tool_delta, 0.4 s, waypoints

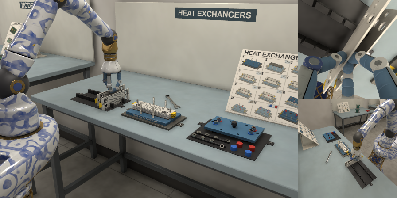R -180 423 1246, -1 100 1, 80 1 -60, 0, tips 0 -9 146, 5 4 145, -5 4 146. Base. Camera 496, 0 35 94, 100 1 0

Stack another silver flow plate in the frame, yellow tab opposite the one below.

R500489482488500500521t500521487i476485480m524485479 B500500500
